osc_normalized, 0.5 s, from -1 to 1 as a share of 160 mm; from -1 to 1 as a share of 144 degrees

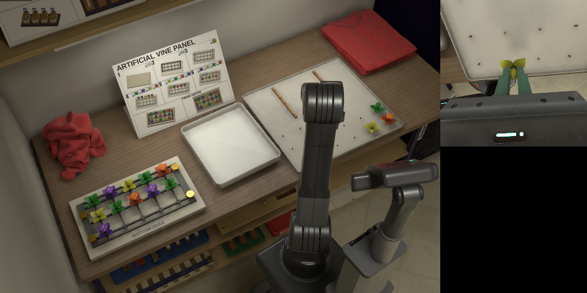R 351 -313 92, 0 -1 -100, -12 -99 1, 12. Base. Camera -439 561 1520, 53 -30 -79, -55 -84 -5

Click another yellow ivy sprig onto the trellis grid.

[0.121, 0.725, 0.014, 0.000, 0.000, 0.000, 1.00, 0.000, 0.000, 0.000]
